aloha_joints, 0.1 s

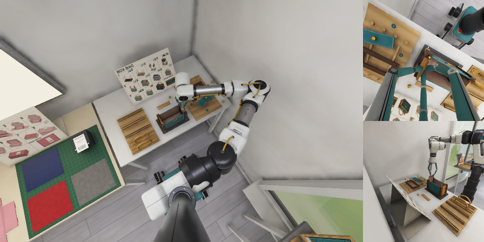R joints 77 68 -87 130 79 -87 -26, 446 -284 157, 0 -1 -100, 2 100 -1, 4, tips 0 -8 200, 8 4 199, -7 4 200. Torso joints 436. Base. Camera 29 -38 1129, 31 -18 -93, -50 -87 0
[1.341, 1.182, -1.517, 2.273, 1.384, -1.513, -0.459, 0.02, 0.000, -0.008, 0.200, 0.008, 0.004, 0.199, -0.007, 0.004, 0.200, 0.436, 0.000, 0.000, 0.000]

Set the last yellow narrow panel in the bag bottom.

[1.284, 1.172, -1.550, 2.252, 1.310, -1.459, -0.458, 0.00, 0.000, 0.003, 0.196, 0.004, -0.003, 0.197, -0.003, -0.003, 0.197, 0.436, 0.000, 0.000, 0.000]
